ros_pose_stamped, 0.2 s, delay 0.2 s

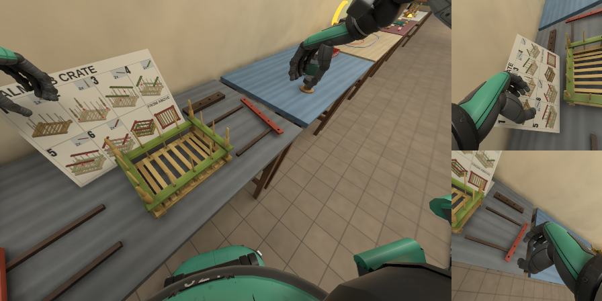R 490 -332 266, 0 0 -100, 94 34 0, 40, tips 14 19 124, 21 74 125, 4 74 125, -12 75 122, -28 77 109. L 497 299 268, 1 0 -100, -92 40 -1, 40, tips 14 -19 124, 21 -74 125, 4 -74 125, -13 -75 122, -28 -77 110. Base. Head -14 44. Camera 134 -19 466, 60 -17 -78, -23 -97 3
right_pose: {position: {x: 0.4904, y: -0.3322, z: 0.2658}, orientation: {x: -0.576, y: -0.817, z: 0.000, w: 0.002}}
right_gripper: {position: 0.0399}
right_thumb: {thumb_x: 0.0145, thumb_y: 0.0192, thumb_z: 0.1241}
right_index: {index_x: 0.0212, index_y: 0.0741, index_z: 0.1254}
right_middle: {middle_x: 0.0040, middle_y: 0.0741, middle_z: 0.1248}
right_ring: {ring_x: -0.0124, ring_y: 0.0751, ring_z: 0.1219}
right_little: {little_x: -0.0279, little_y: 0.0766, little_z: 0.1094}
left_pose: {position: {x: 0.4971, y: 0.2991, z: 0.2679}, orientation: {x: -0.548, y: 0.836, z: -0.005, w: 0.004}}
left_gripper: {position: 0.0401}
left_thumb: {thumb_x: 0.0145, thumb_y: -0.0188, thumb_z: 0.1239}
left_index: {index_x: 0.0209, index_y: -0.0739, index_z: 0.1251}
left_middle: {middle_x: 0.0038, middle_y: -0.0739, middle_z: 0.1252}
left_ring: {ring_x: -0.0126, ring_y: -0.0747, ring_z: 0.1217}
left_little: {little_x: -0.0278, little_y: -0.0766, little_z: 0.1096}
base: {forward: 0.0000, left: 0.0000, turn_left: 0.000}
head: {pan: -0.237, tilt: 0.772}

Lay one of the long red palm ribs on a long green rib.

right_pose: {position: {x: 0.4904, y: -0.3321, z: 0.2659}, orientation: {x: -0.576, y: -0.817, z: 0.000, w: 0.002}}
right_gripper: {position: 0.0401}
right_thumb: {thumb_x: 0.0146, thumb_y: 0.0190, thumb_z: 0.1241}
right_index: {index_x: 0.0212, index_y: 0.0742, index_z: 0.1254}
right_middle: {middle_x: 0.0040, middle_y: 0.0742, middle_z: 0.1248}
right_ring: {ring_x: -0.0124, ring_y: 0.0751, ring_z: 0.1218}
right_little: {little_x: -0.0279, little_y: 0.0768, little_z: 0.1094}
left_pose: {position: {x: 0.4951, y: 0.3291, z: 0.2726}, orientation: {x: -0.572, y: 0.821, z: -0.003, w: 0.006}}
left_gripper: {position: 0.0404}
left_thumb: {thumb_x: 0.0146, thumb_y: -0.0188, thumb_z: 0.1239}
left_index: {index_x: 0.0209, index_y: -0.0740, index_z: 0.1250}
left_middle: {middle_x: 0.0038, middle_y: -0.0739, middle_z: 0.1253}
left_ring: {ring_x: -0.0126, ring_y: -0.0751, ring_z: 0.1212}
left_little: {little_x: -0.0278, little_y: -0.0768, little_z: 0.1096}
base: {forward: 0.0001, left: 0.0000, turn_left: 0.000}
